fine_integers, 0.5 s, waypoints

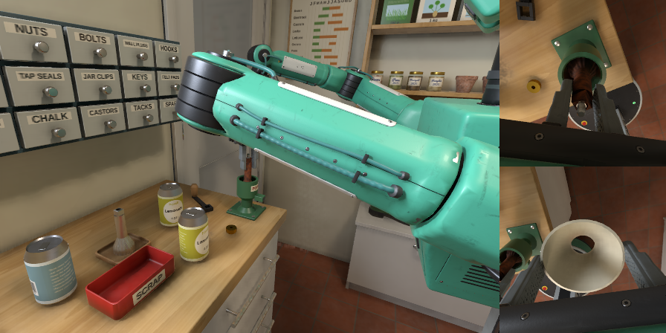R 615 -312 263, 0 0 -100, -6 -100 0, 89. L 564 -129 157, 0 1 -100, -62 -78 0, 25. Camera 257 563 412, 38 -87 -33, -91 -41 3
61527,-31199,26257,-31367,903,-35,8877,56407,-12942,15733,-29616,10310,72,2486

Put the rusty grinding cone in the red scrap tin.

61530,-31196,26291,-31370,900,-36,7877,56460,-12940,17564,-29616,10316,51,0
